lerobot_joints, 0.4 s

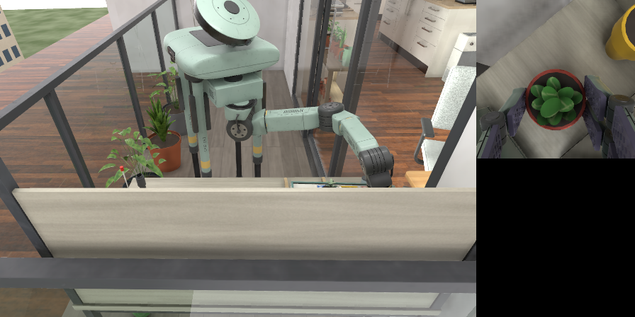R joints -56 102 83 81 96 85 -50, 868 185 88, 34 16 -93, 42 -91 0, 54. Torso joints 619. Base. Camera 1230 -437 807, -74 31 -59, 40 92 -3
{"j1.pos": -56.2, "j2.pos": 101.7, "j3.pos": 82.8, "j4.pos": 81.0, "j5.pos": 96.5, "j6.pos": 84.8, "j7.pos": -50.4, "grip.pos": 45, "t1.pos": 618.9, "forward.pos": 0.0, "left.pos": 0.0, "turn_left.pos": 0.0}

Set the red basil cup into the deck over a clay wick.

{"j1.pos": -58.9, "j2.pos": 108.5, "j3.pos": 76.6, "j4.pos": 78.9, "j5.pos": 90.2, "j6.pos": 91.1, "j7.pos": -46.1, "grip.pos": 37, "t1.pos": 619.0, "forward.pos": 0.0, "left.pos": 0.0, "turn_left.pos": 0.0}
